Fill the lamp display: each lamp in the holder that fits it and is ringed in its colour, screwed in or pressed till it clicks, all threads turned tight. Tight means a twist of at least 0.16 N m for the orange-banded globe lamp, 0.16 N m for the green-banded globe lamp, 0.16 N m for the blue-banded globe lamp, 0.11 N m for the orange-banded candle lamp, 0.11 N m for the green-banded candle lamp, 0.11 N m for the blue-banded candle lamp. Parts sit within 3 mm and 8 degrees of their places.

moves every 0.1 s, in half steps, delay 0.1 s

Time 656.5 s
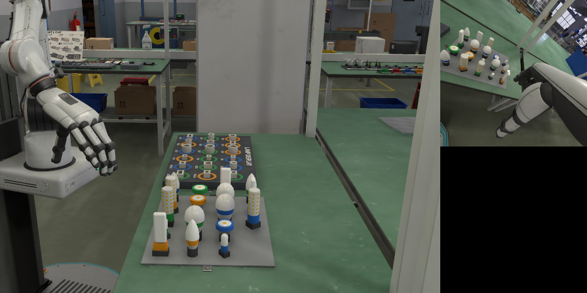C519 R416610525499600500595501469136t521485675i530648677m506649678r482650673l460647646e355516625

hold
B500504505
B499513519
B497525536
R501498506 B495536551
B494543560
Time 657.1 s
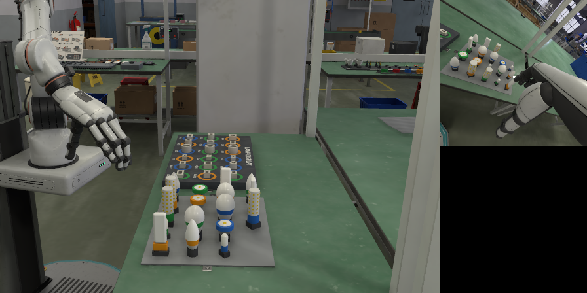C519 R425611537500600501597501476136t521484675i530648677m506649678r482650673l460647646e356516631

B494544563
B494540558
B495534550
B497524535
B499511517
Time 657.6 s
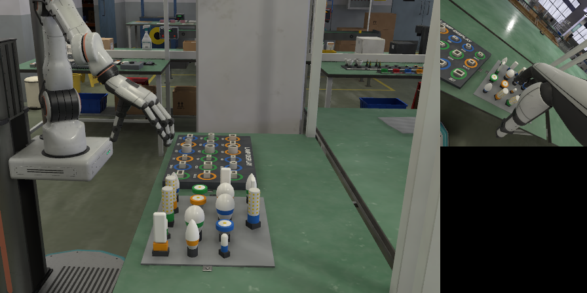C519 R445610579499600500600501497136t521484675i530648677m506649678r482650673l460647646e358516656

hold
hold
hold
hold
hold
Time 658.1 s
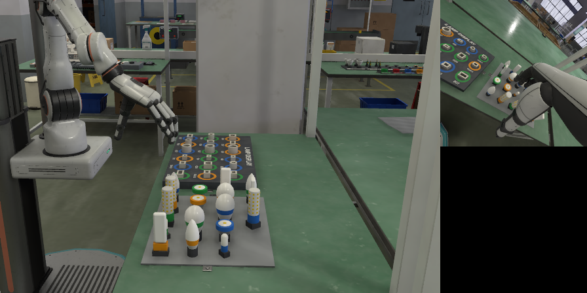C519 R446610582499600500600501499136t521484675i530648677m506649678r482650673l460647646e358516659

R500508500e500508500
R500522500e500524500
R498538502e500538500
R498542502e500542500
R500538500e500542500
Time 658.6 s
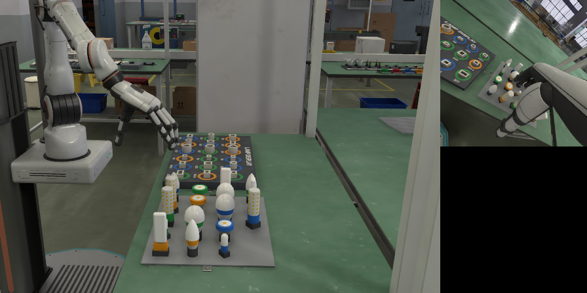C519 R446616582499600500600501499136t521484675i530648677m506649678r482650673l460647646e358520659

R500524500e500530500
R500508500
hold
hold
hold
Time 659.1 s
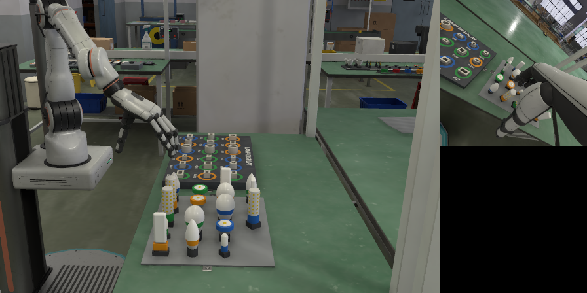C519 R446621582499600500600501499136t521484675i530648677m506649678r482650673l460647646e358527659

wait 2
Ri501500500r500493501l500499500
Ri502500500m501500500r500461498l502479508
Ri503500500m503500500r502417467l507436502
Rr503421431l510414467
Rr502460432l506439434
Rr501493464
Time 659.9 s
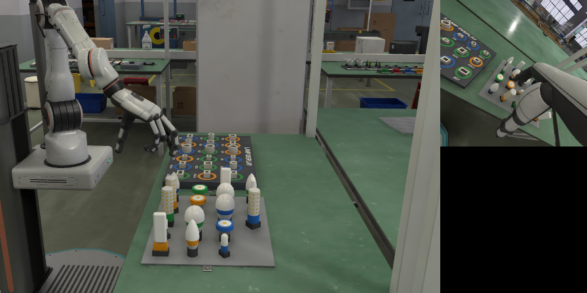C519 R446621582499600500600501499136t521484675i533648677m508649678r484564635l467576644e358526659

Rr501499492l500500473
Rr500500497
R500500502t500504501i501493501m500496500r500500494l501501496
R503500504500496500500t500510501i501487501m500490500
R504502503498494500500t500512501i500487500m500488500
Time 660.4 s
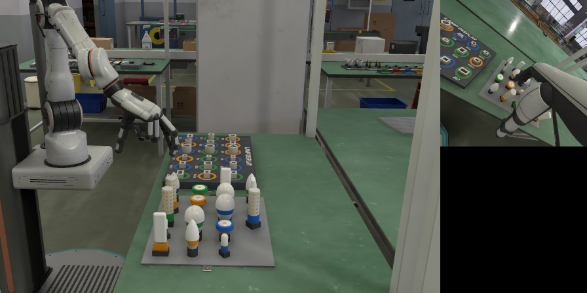C519 R446621582499600500600501499136t521485676i533646678m509648678r485557597l469555586e358526659

R506504503498492500500t500513500i500489500m500488500
R507504505500492500500t500512500i500488500m500488500
R507504505502492500500t500512500i500488500m500488500
R509504505500490500500t500513500i500488500m500488500
R509506507500488500500t500512500i500488500m500488500
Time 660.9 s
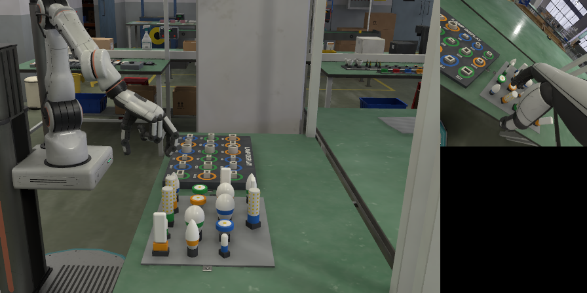C519 R448622583499600500600501506098t522506677i534623678m508628678r486557594l470555585e359526657

R509506509500488500500t500511500i500488500m500488500
R511506509500486500500t500510500i500488500m501488500
R511506509500486498500t500510500i500490500m501488500
R511508507500486498500t500509500i500495500m500490500
R511508507500486500500t500508500i500497500m500495500
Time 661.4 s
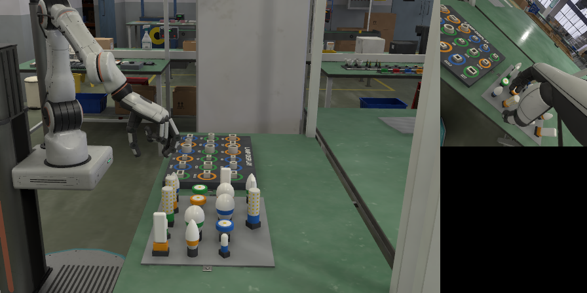C519 R451624585499600499598501519057t522526677i534603678m509606678r486557594l470555585e363527653

R513506508502486500500t500503500m500497500
R511506509502486500500t500499500
R511506507500488500500t500509498i500494499m500494498r500501497l501500498
R511506509500488500500t500501500i500499500m500499500r500501500l501500500
R511508509500486500500i500502500m500501500r500500501l500500501
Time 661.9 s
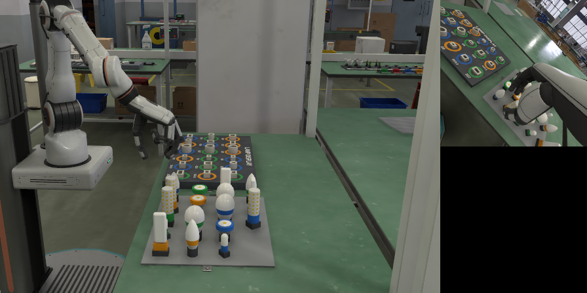C519 R454626587499600499595501531047t522532676i534600678m509600677r486557593l470555584e365527650

R511508509500486500500t500497501m500503501r500500501
R511506509500486500500
R511506509500486500500
R511508509502486500500
R511508507502486500500
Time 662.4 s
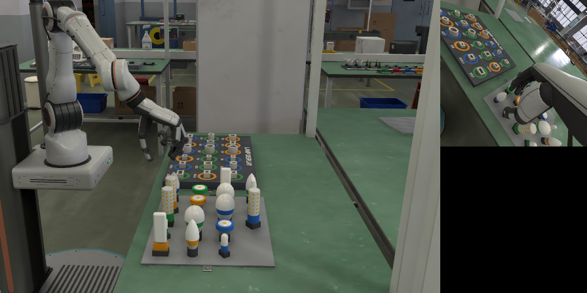C519 R458628589499600499590501544048t521532677i534602678m509601678r486557594l469555585e370528645

R511508507500486500500
R511508509500486498500
R511508509500486498500
R511508509500488500500
R511510509500488500500
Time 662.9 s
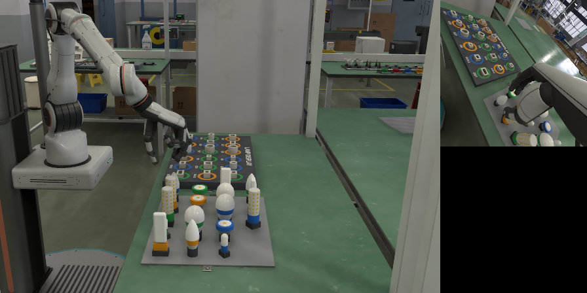C519 R461631591500600499584500555048t522532677i534602678m509601678r486557594l469555585e373529642

R509510507500486500500
R509510507500486500500
R509510507500488500500
R509512507500490500500
R509510507500490500500
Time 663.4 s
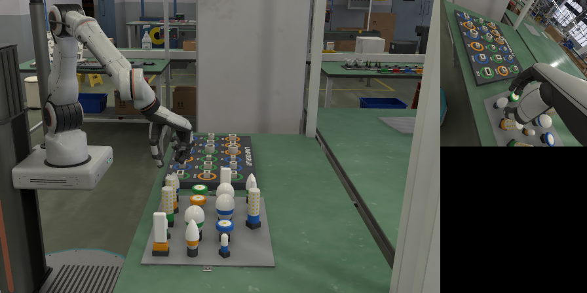C519 R464634593499600499576501565048t522532677i534602678m509601678r486557594l469555585e377531639

R507512505502492500500
R504512503500494500500
R503514504500496500500
R501512504500496500500
R500510502
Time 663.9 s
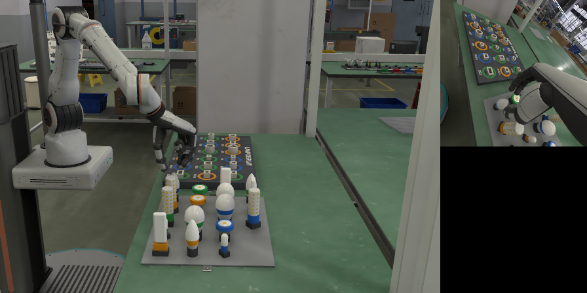C519 R466637594499600499572501570048t522532677i534602678m509601678r486557594l469555585e380532636

R500506500
hold
hold
hold
R498500502
R498502502t500503500i500499500m500498500
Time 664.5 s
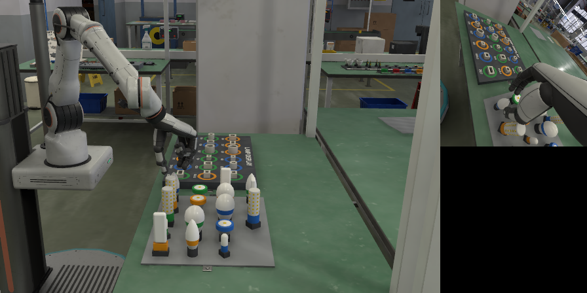C519 R466639594499600500571501571048t522532677i534602678m509601678r486557594l469555585e381532635

R498524502t500506500i500496500m500495500
R498552500i500496500
R498562500t500505500i500496500m500495500
R500554500t500504500i500496500m500495500
R498536502t500504500i500496500m500495500
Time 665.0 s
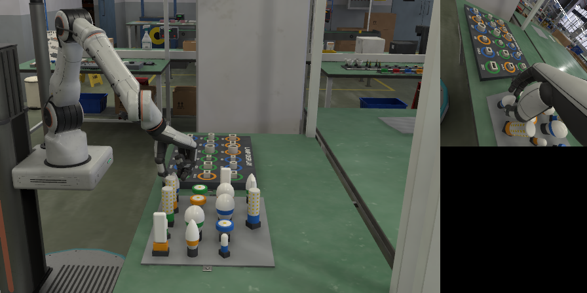C519 R466650594499600500571501571036t522539677i534597678m509595678r486557594l469555585e383534633

R498516502t500504500i500496500m500495500
Rt499500500i500495500m500495500
Ri500495500m500501500
Ri500495500m500501500
Rt500503499i500499500m500498499
